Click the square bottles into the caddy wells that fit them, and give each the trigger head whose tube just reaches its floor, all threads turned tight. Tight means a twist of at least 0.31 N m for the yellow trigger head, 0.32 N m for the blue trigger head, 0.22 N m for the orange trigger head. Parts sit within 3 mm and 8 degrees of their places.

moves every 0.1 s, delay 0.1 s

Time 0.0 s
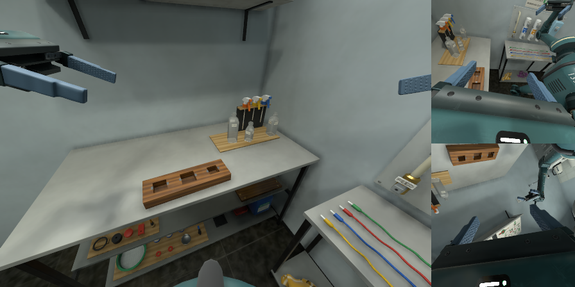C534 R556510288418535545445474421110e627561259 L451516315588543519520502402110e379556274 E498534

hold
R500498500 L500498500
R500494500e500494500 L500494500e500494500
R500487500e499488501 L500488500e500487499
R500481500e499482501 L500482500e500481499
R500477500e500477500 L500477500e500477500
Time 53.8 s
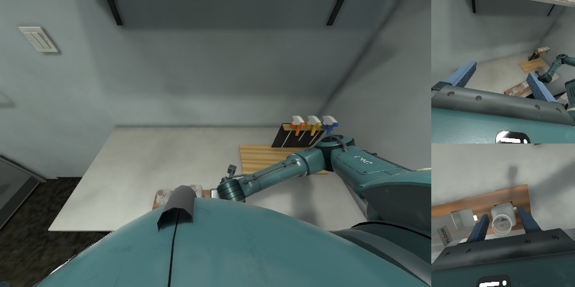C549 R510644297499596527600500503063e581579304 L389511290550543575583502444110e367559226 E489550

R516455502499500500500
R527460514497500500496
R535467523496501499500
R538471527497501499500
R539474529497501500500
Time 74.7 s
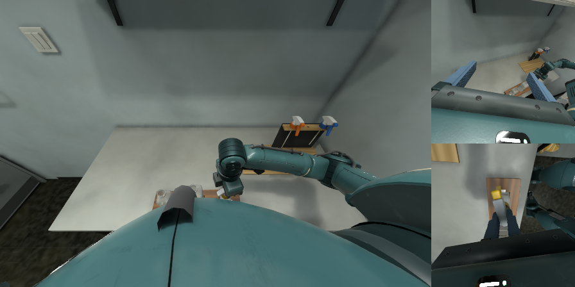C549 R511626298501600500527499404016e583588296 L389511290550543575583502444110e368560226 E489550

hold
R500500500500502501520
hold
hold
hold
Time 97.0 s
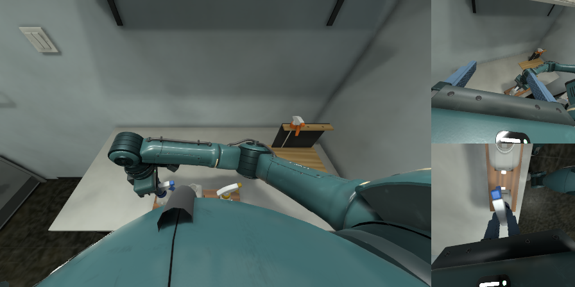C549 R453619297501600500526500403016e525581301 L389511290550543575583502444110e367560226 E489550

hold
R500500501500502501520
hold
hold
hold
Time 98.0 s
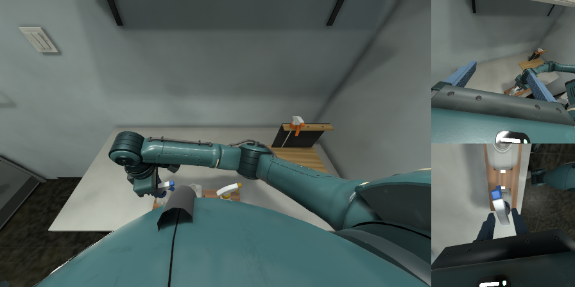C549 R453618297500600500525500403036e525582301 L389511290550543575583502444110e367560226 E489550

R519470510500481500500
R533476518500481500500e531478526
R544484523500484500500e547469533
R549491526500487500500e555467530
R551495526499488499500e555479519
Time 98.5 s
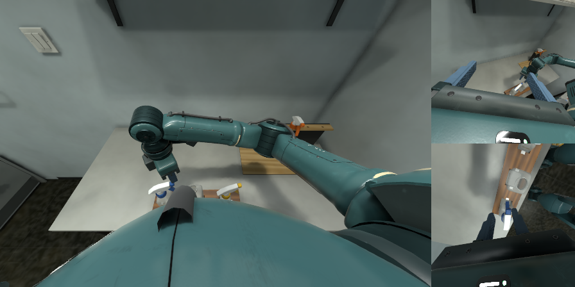C549 R468606305500600501553501415036e537572311 L389511290550543575583502444110e368560226 E489550

R551495526499488499500e555482512
R551495526500489500500e554484506
R551494527500489500500
R552495527500488499500
R552495527500488499503
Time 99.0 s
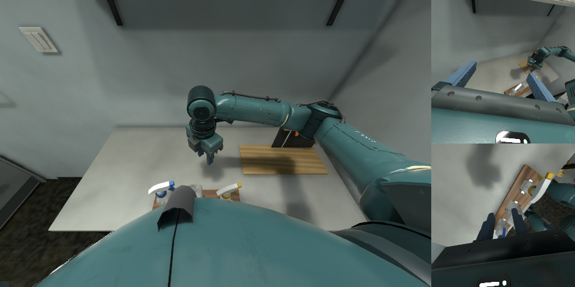C549 R495603318500600500570500429036e566562317 L389511290550543575583502444110e367560226 E489550

R551495527500489500500
R551495527500489500500
R551495527500488499500
R551495527500488499500e539486483
R550494527501489500500
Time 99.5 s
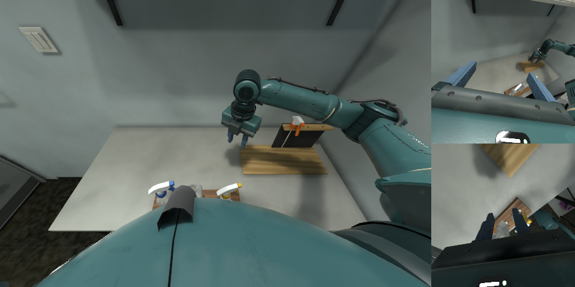C549 R523601332500600500584500445039e591557310 L389511290550543575583502444110e367560226 E489550

R550495526501489500500
R550495526500488500500
R551495527500488499500
R551494527500488499500
R551495526501488499500
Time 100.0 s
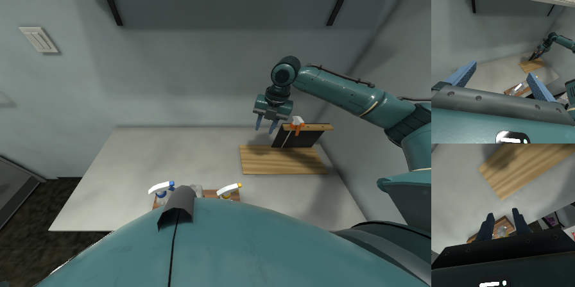C549 R550598346500600500593500464039e607552300 L389511290550543575583502444110e367560226 E489550

R551495527501489500500
R551495527501489500500
R551494527500488499500e506491495
R551495526500488499503
R548495525501489499500
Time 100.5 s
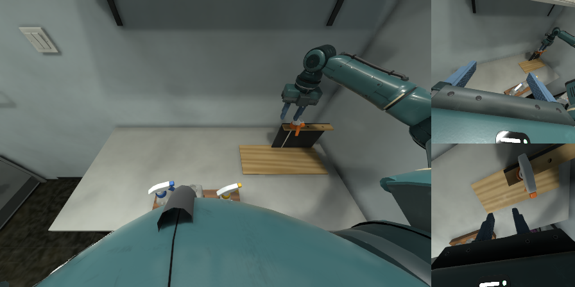C549 R577595360500600499599500485039e613548295 L389511290550543575583502444110e367560226 E489550

R542497522501490499500
R529502516501493499500
R517507509500496500500
R507506504500498500500
hold
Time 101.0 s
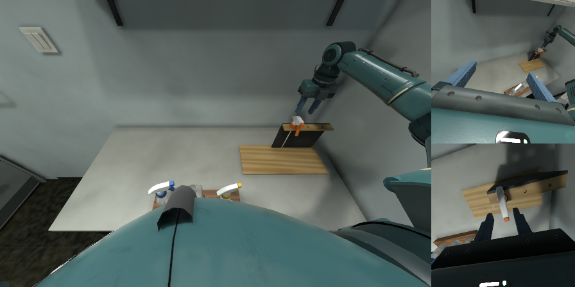C549 R594596368500600499600500498042e612547295 L389511290550543575583502444110e368560226 E489550

hold
hold
hold
R500509505500499500500
R499518509500498500500
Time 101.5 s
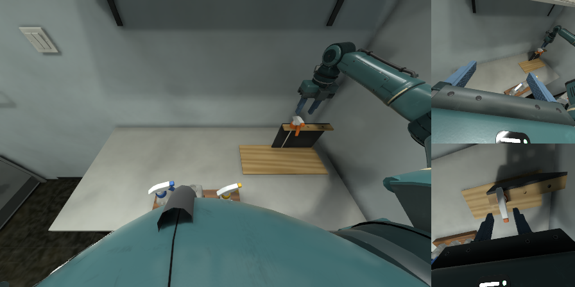C549 R594596368500600500600500498042e612547296 L389511290550543575583502444110e368560226 E489550

R499524509
R500526507
R500523504
R500517501
R500509500
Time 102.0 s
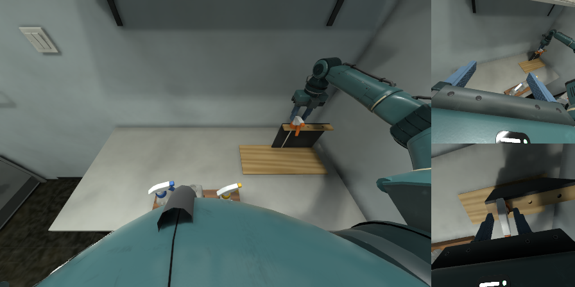C549 R593609372500600500600500500042e608551298 L389511290550543575583502444110e367560226 E489550

hold
hold
R500499500501499500460
R500500500500499500460
R500500500500500500460
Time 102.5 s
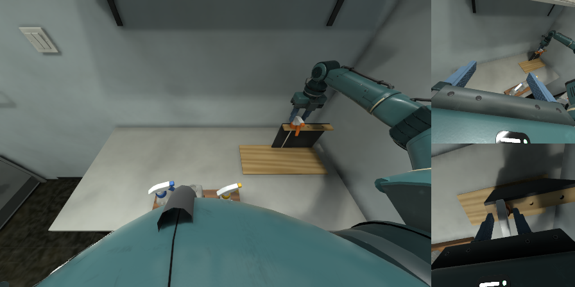C549 R594610372500600500600500501037e608552298 L389511290550543575583502444110e368560226 E489550

R499500500500500500467
hold
R500500500
hold
hold
R500485500
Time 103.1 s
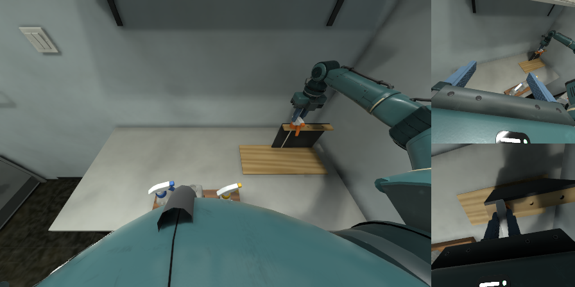C549 R593610372500600500600500501016e608552298 L389511290550543575583502444110e368560226 E489550

R500469500e503486500
R500455500
R500448499
R500443499
R500444499
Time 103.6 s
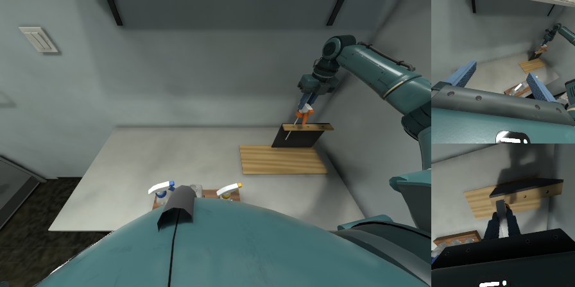C549 R593590372500600500600500501016e609545299 L389511290550543575583502444110e367560226 E489550

R500447500
R499452499500499500500
R493466495500492500500
R486480490500482499500
R474491483500469499500e505497495
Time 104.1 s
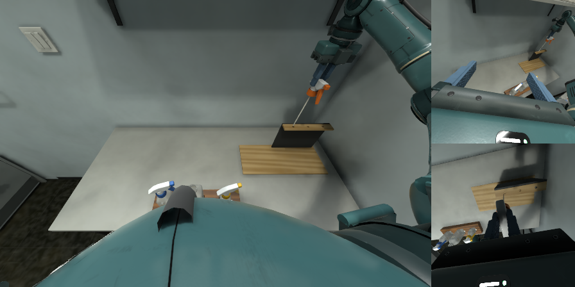C549 R592566370500600500600500508016e607537301 L389511290550543575583502444110e367560226 E489550

R465496477500458499500e509493491
R460498472500452500500e509495491
R458499471500449500500e505498495
R457499471500448500500e501496499
R457498471499448500500e499493500
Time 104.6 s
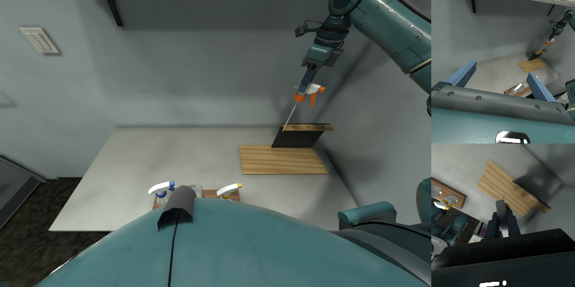C549 R572564358501600501563499578016e610535298 L389511290550543575583502444110e368560226 E489550

R457499470499447500500
R457499471500448500500e494494505
R457498472500449500500e492491507
R458498471500449500500
R457499471500448500500e485493512
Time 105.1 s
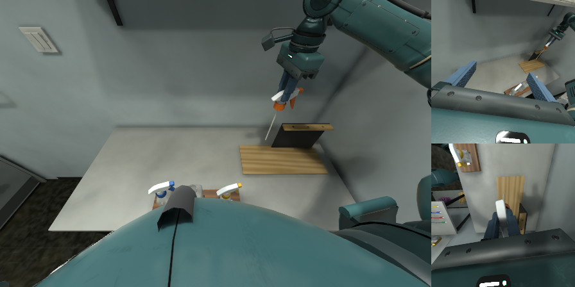C549 R550563343500600500473500596016e608531300 L389511290550543575583502444110e367560226 E489550

R457499471500448500500e484490512
R458498471500449500500e480491514
R459498471500449500500e476495516
R458498471500449500500e474488515
R458498472500450500500e471487515
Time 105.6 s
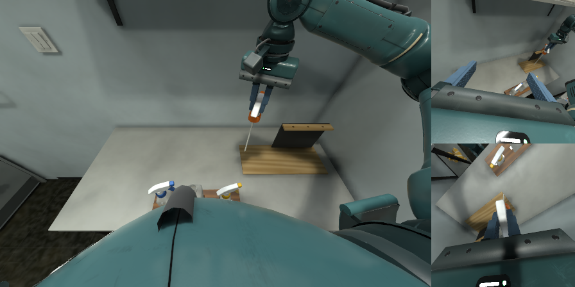C549 R527562328500600500406500533016e598527307 L389511290550543575583502444110e367559226 E489550

R459498471500449500500e467493516
R458498471500449500500e464496516
R458498472500449500500e460497515
R457498471500448501500e459489511
R458498471500448501500e458488508
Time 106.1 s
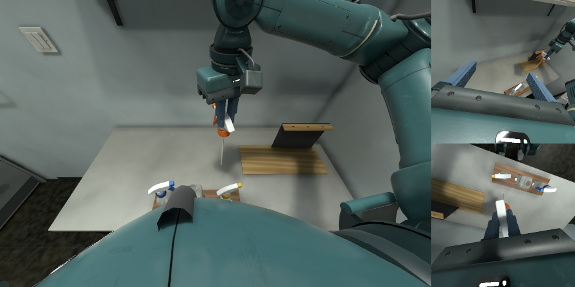C549 R504561313500600500418500443016e580523316 L389511290550543575583502444110e367560226 E489550

R459498472500450500500e456493507
R461499473500453500500e454498505
R466500477500458500500
R477505484500470501500
R487509491500483501500
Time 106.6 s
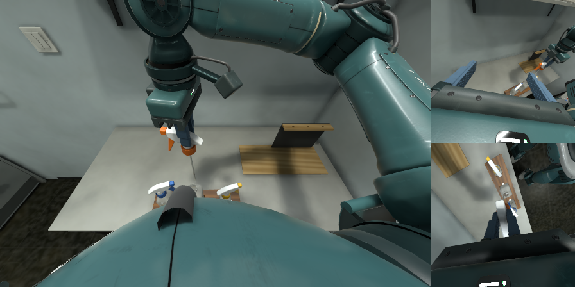C549 R485561300501600500487500401016e557520319 L389511290550543575583502444110e368560226 E489550

R494508496500492501500
hold
hold
hold
hold
R502509501
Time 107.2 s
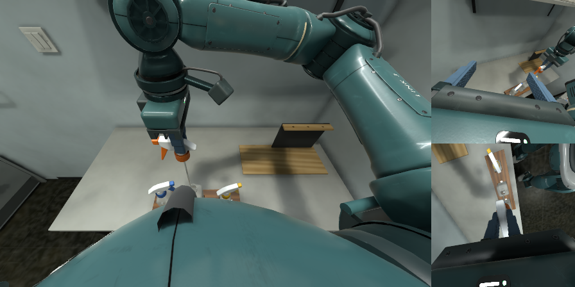C549 R482563298500600500498500400016e553522320 L389511290550543575583502444110e367560226 E489550

R502519501500499500500
R502529501500497500500
R500534501500494500500
R500538500500493500500e500519502
R499540500500493500500e502518502
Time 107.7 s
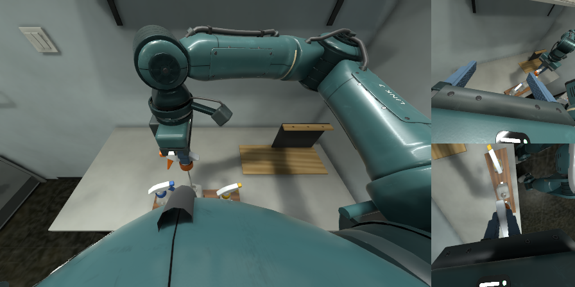C549 R483576298500600499504499400016e554529321 L389511290550543575583502444110e367560226 E489550

R500540500500493500500
R500537500500493500500
R499529500501494500500
R499520500501496500500
R500510500
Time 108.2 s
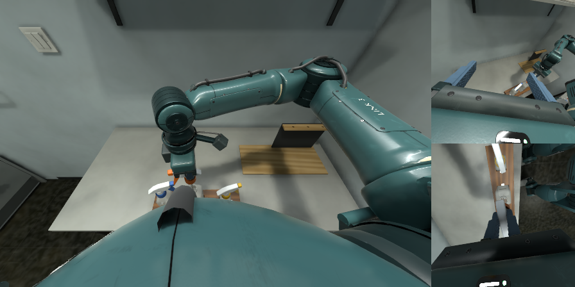C549 R482595298501600500516500401016e554539321 L389511290550543575583502444110e367560226 E489550

hold
hold
hold
hold
R499509500
R499519501
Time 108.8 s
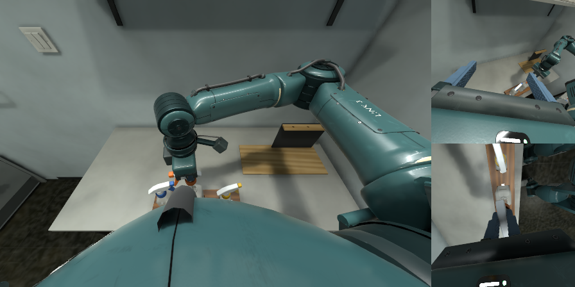C549 R482597298500600500517500401016e554540321 L389511290550543575583502444110e368560226 E489550

R499523501
R500521500
R500517499
R500511500
R500508500
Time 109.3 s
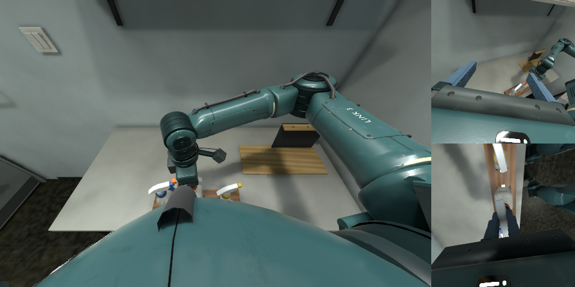C549 R482607298500600500517500401016e553546321 L389511290550543575583502444110e367560226 E489550

R500506500
R500504500
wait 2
R500502500
R500501500
R500500499
hold
R500502499
